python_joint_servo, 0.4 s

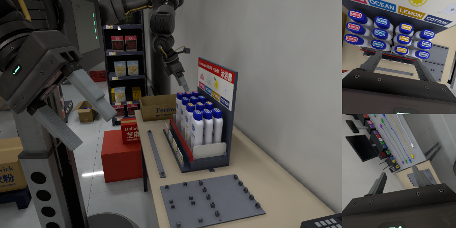R joints 94 117 -73 143 -72 -10 38, 312 -563 475, 63 -14 -77, -75 16 -64, 70. L joints 107 11 -122 126 -71 -22 35, 482 151 340, 40 9 -91, 22 -98 0, 90. Torso joints 918. Base. Camera 430 -843 607, -1 93 -38, 100 0 -1
right.servo_j([1.641, 2.040, -1.278, 2.490, -1.265, -0.168, 0.655])
right.gripper.move(0.070)
left.servo_j([1.866, 0.193, -2.123, 2.195, -1.245, -0.384, 0.611])
left.gripper.move(0.090)
torso.move(0.918)
base.move(0.000, 0.000, 0.000)

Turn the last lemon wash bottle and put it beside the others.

right.servo_j([1.637, 2.034, -1.264, 2.494, -1.274, -0.164, 0.667])
left.servo_j([1.965, -0.003, -2.262, 2.350, -1.289, -0.521, 0.972])
torso.move(0.916)
